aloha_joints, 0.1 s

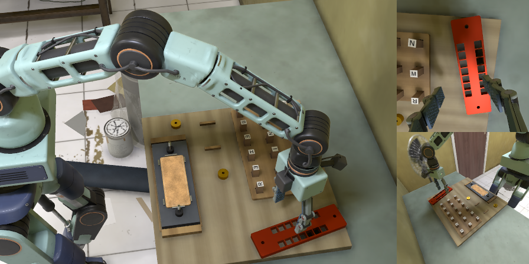R joints 22 57 1 66 -2 58 -39, 617 -228 89, -1 0 -100, 33 -95 -1, 77. Torso joints 409. Base. Camera 324 -823 1162, 9 62 -78, 99 -15 0
[0.384, 0.998, 0.026, 1.148, -0.027, 1.010, -0.687, 0.56, 0.409, 0.000, 0.000, 0.000]

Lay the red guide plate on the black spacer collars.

[0.385, 1.093, 0.004, 1.013, -0.010, 1.031, -0.622, 0.56, 0.409, 0.000, 0.000, 0.000]
